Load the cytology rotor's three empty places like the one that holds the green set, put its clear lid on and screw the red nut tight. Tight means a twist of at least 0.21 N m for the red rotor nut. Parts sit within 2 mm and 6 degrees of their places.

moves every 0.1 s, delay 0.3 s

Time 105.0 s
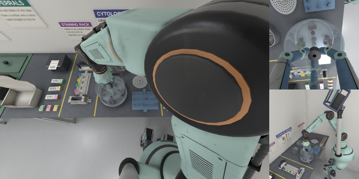C566 R465625316502600499441500419026t500479646i519511647m482511646e520518267 E517566

R500510500
R500509499
R500509500
R500505500
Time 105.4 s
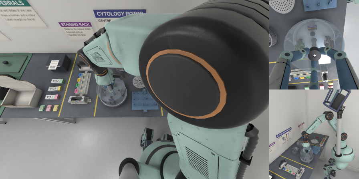C566 R465630316502600499441500419026t500479646i519510647m482511646e519520269 E517566

hold
hold
Rt501519491i475484484m521489488
R500501500t501514493i481488489m517492491
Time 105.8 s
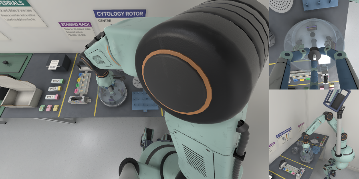C566 R465633316502600499441500419026t500479646i519510647m482511646e518521270 E517566

Rt500505498i493496497m506497498
Rt500499500i501500500m499500500
Rt500497500i502501500m497501500
Rt500495500i504502500m496502500
Rt500488500i510506499m490506500
Rt500490500m492505500
Rt500494500i506504500
Ri501501500
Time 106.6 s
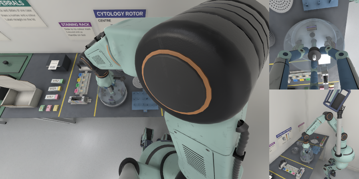C566 R465634316502600499441500419034t500475646i522512647m478513646e518521270 E517566

hold
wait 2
R500497500
R500487500
R501477500
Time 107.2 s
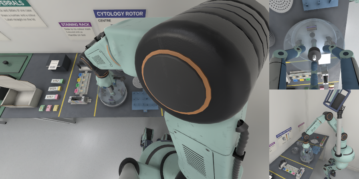C566 R465634316502600499441500419051t500466647i529517646m471517646e518521270 E517566

R507475501
R517478502
R535484503502501501500
R552490505503502502500
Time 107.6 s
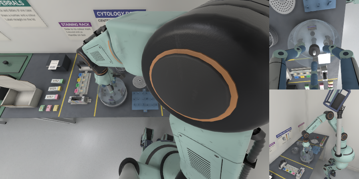C566 R465627316501600499441500419051t500466647i529517646m471517646e519519268 E517566

R560494505505503503500
R563496506507504504500
R563497505509505503500
R564498505510505503500
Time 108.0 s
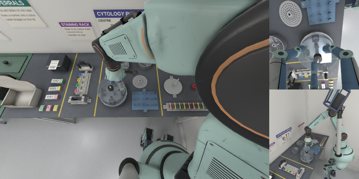C566 R479621317500600502440501420051t500466647i529517646m471517646e530512263 E517566

R564499505510506502500
R563499505509506500500
R563500506508506499500
R563500506505506498500
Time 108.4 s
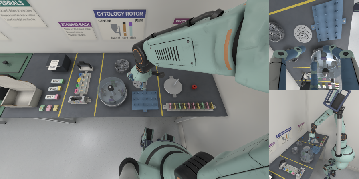C566 R510620321493598517434508426051t500466647i529517646m471517646e546505252 E517566

R563500507502507496500
R563501507500507496500
R563503507497506496500
R563504508494506497500
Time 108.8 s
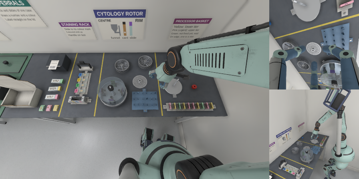C566 R538619323496596527427515433051t500466647i529517646m471517646e554502243 E517566

R563506509491506498500
R563509509490506499500
R562513508490506500500
R561517508490506501500
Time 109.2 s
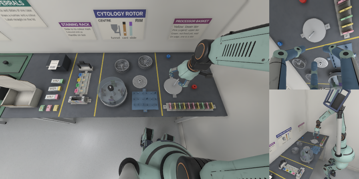C566 R563620326501597523422515439051t500466647i529517646m471517646e557503246 E517566

R559524508492505502500
R553532507494503502500
R538542505496502501500
R521547503498501500500
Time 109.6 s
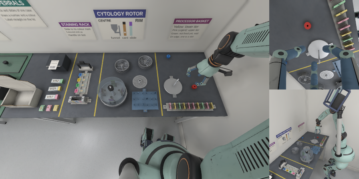C566 R593627329501600506417504445051t500466647i529517646m471517646e565509260 E517566

R508539502499500499500
R502527501
R499514500
R499505500
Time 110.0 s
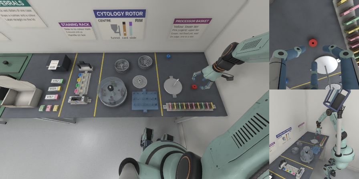C566 R607645330499600501415500447051t500466647i529517646m471517646e577521274 E517566

hold
hold
R501513501
R503525502
R503525502
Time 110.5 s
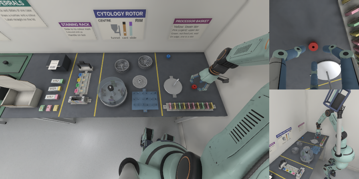C566 R608650331500600501415500447051t500466647i529517646m471517646e578524278 E517566

R501519501
R499510500
R499503500
hold
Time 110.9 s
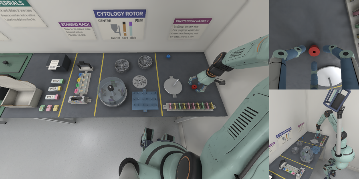C566 R608658331500600501415500447051t500466647i529517646m471517646e581529282 E517566

hold
Rt500505500i496498500m503498500
hold
Rt500505500i496498500
Rt500505500i496498500m503498500
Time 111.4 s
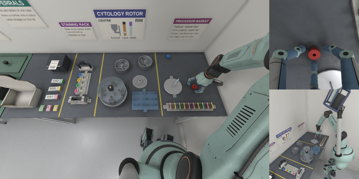C566 R608660331500600501415500447051t500466647i529517646m471517646e581530283 E517566

Rt500505500i496498500m503498500
Rt500505500i496498500
Rt500505500i496498500m503498500
Rt500505500i496497500m503498500
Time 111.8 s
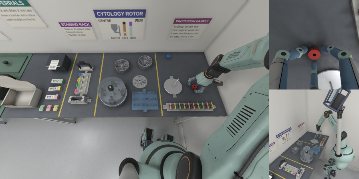C566 R608660331500600501415500447041t500473646i524514646m474515646e581530283 E517566

Rt500505500i496497500
Rt500505500i496497500m503498500
Rt500500499i500499500m503498501
Rt500503499i495497498m504498499
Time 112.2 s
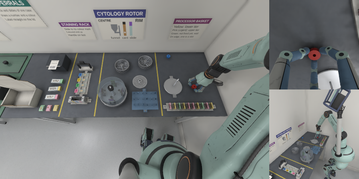C566 R608660331500600501415500447030t500479647i520512646m478513646e581530283 E517566

Rt500507497i490494495m509495496
Rt500508497i490495495
R501498500
R500489500
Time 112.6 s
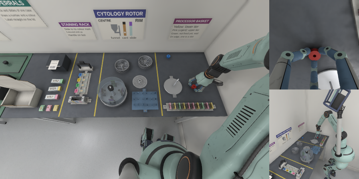C566 R608660331500600501415500447027t500481647i519511647m479512647e581530283 E517566

R500477500m509495496
R497461500
R493450500500498500500
R480447498500495500500t500508496i490495495m510494495
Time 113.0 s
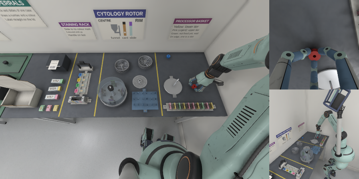C566 R608660331500600501415500447025t500482646i517510646m479512646e581529282 E517566

R467451496500492500500t500509496i489494495m512493494
R455460495499487500500t500510496i488494494m513493494
R447469494499483501500
R442477494499480501500
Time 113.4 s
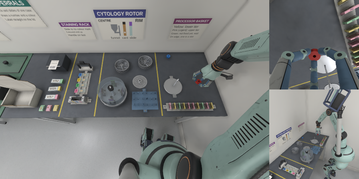C566 R604639331500600502417501444025t500482646i517510646m479512646e574518272 E517566

R440483494500479500500
R438488493500479500500
R437491493499478501500
R436494494499478501500
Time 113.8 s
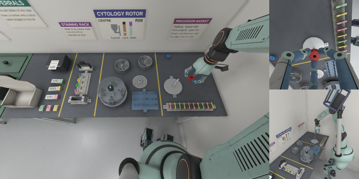C566 R582624329500600501433501426024t500483646i517510646m480512646e563509261 E517566

R437497494500478501500
R437498494500478501500
R437500493499478501500
R435501493499478501500
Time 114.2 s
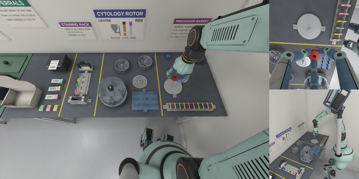C566 R555619325501600501460501408024t500483646i517510646m480512646e555506255 E517566

R436501494500478501500
R436501494500478501500
R436502494500478501500
R435502494500478501500
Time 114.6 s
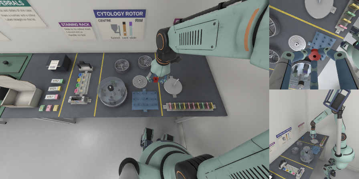C566 R527619322501600501492501400024t500483646i517510646m480512646e549506255 E517566

R435503493500480501500
R436504493500484501500
R437504494500487501500
R445504495499491501500
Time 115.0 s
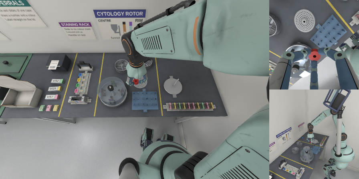C566 R499619319501600501525501403024t500483646i517510646m480512646e540508259 E517566

R457506496
R472509497500499501500
R484510499
R493506500
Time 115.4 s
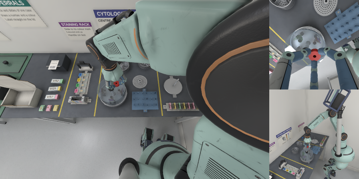C566 R476620317501600501542501409024t500483646i517510646m480512646e527514264 E517566

R498502500500500501500
hold
Rt500509496m513492494
hold
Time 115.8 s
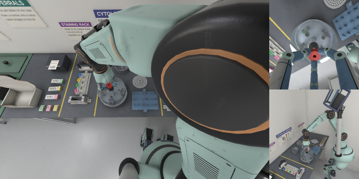C566 R465623316500600501544501410024t500483646i517510646m480512646e521517266 E517566

R500501502
R500502503
R500504502
R500505501
